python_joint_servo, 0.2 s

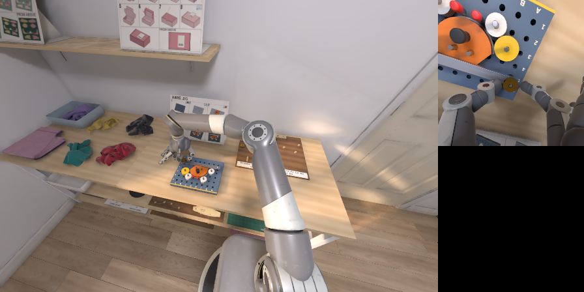R joints -13 67 69 74 -87 91 -56, 509 500 73, -1 3 -100, -30 95 3, 35, tips 0 -30 176, 30 124 157, 0 28 178, -30 122 160. Torso joints 649. Base. Camera 18 174 759, 67 15 -72, 21 -98 0
arm.servo_j([-0.223, 1.166, 1.200, 1.289, -1.521, 1.585, -0.973])
arm.gripper.move(0.035)
arm.move_thumb(0.000, -0.030, 0.176)
arm.move_index(0.030, 0.124, 0.157)
arm.move_middle(0.000, 0.028, 0.178)
arm.move_ring(-0.030, 0.122, 0.160)
torso.move(0.649)
base.move(0.000, 0.000, 0.000)

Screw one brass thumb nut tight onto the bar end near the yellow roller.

arm.servo_j([-0.232, 1.168, 1.190, 1.270, -1.510, 1.597, -1.385])
arm.move_ring(-0.030, 0.124, 0.157)
